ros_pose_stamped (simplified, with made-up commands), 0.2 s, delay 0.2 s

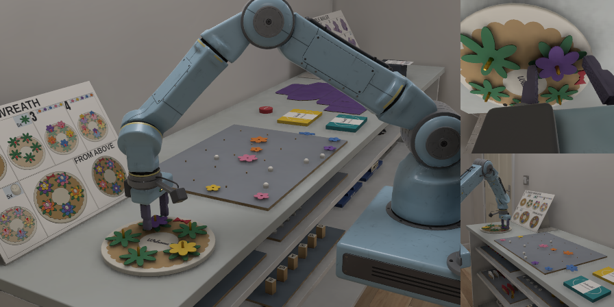R 555 315 32, 0 0 -100, 11 -99 0, 58. Base. Camera -142 1138 563, 48 -81 -34, -86 -51 -3
pose: {position: {x: 0.5546, y: 0.3150, z: 0.0319}, orientation: {x: 0.999, y: 0.053, z: 0.000, w: 0.002}}
gripper: {position: 0.0584}
base: {forward: 0.0000, left: 0.0000, turn_left: 0.000}

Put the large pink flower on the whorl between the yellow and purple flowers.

pose: {position: {x: 0.5550, y: 0.3141, z: 0.0439}, orientation: {x: 0.999, y: 0.053, z: 0.001, w: 0.002}}
gripper: {position: 0.0582}
base: {forward: 0.0000, left: 0.0001, turn_left: 0.000}
